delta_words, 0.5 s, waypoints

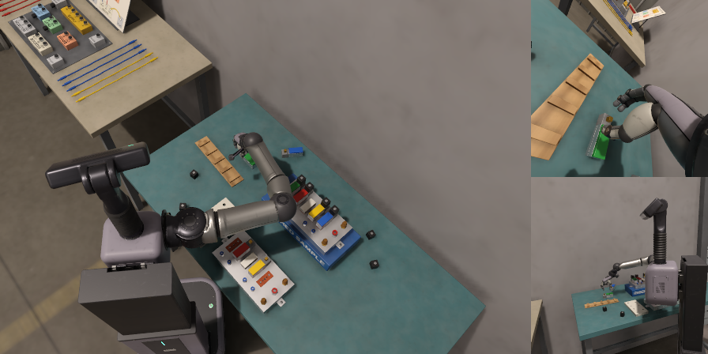R -52 1379 941, -1 100 0, -40 0 92, 36, tips 13 15 104, 20 64 106, 6 64 105, -8 34 55. Base. Camera 2323, 3 86 51, 100 -4 0

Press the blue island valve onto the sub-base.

R right 204 down 10 away 44 cw 16 close 1t500500500i500500500m499500500r500500500 B500500500
